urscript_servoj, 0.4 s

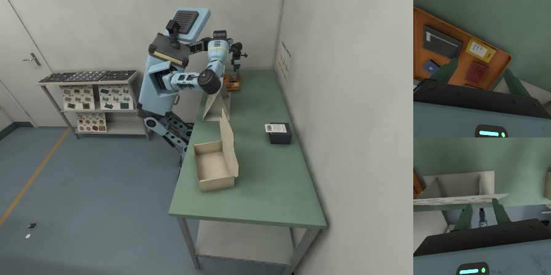R joints 126 44 -64 116 -68 115 -101, 400 -202 318, 0 0 -100, 0 -100 0, 45. L joints 116 43 -88 88 -91 91 -132, 564 256 124, -1 0 -100, 5 -100 0, 103. Torso joints 400. Base. Camera 305 -1390 802, -3 77 -64, 100 -4 -8
servoj([2.2076, 0.7717, -1.1243, 2.0258, -1.1902, 2.0052, -1.7710]) # right
rq_move(151) # right
servoj([2.0230, 0.7445, -1.5356, 1.5428, -1.5804, 1.5941, -2.2980]) # left
rq_move(16) # left
set_torso([0.400])
set_base([0.000, 0.000, 0.0000])

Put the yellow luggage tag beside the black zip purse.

servoj([2.2089, 0.7721, -1.1235, 2.0253, -1.1891, 2.0059, -1.7711]) # right
servoj([1.9549, 0.7347, -1.5764, 1.5187, -1.6334, 1.5008, -2.5459]) # left
